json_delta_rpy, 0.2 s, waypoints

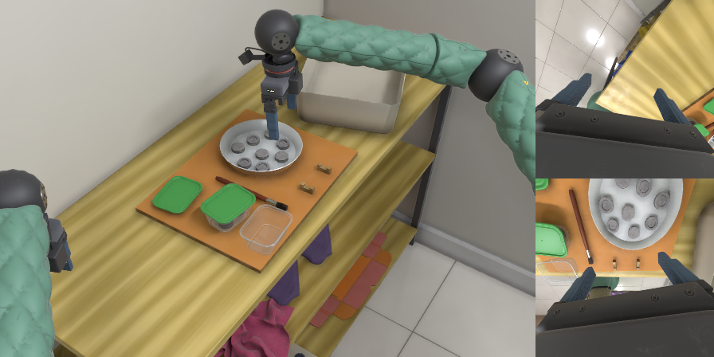R 788 -393 161, -9 -1 -100, 16 -99 -1, 110. L 891 214 169, 0 0 -100, 32 -95 0, 110. Camera 285 568 972, 36 -64 -67, -87 -49 0

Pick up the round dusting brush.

{"right": {"position": {"x": 2.6, "y": 6.6, "z": 0.2}, "rotation": {"roll": 0.0, "pitch": -0.2, "yaw": -3.9}}, "left": {"position": {"x": -2.3, "y": 7.6, "z": -0.1}, "rotation": {"roll": 0.0, "pitch": 0.2, "yaw": -4.0}}}
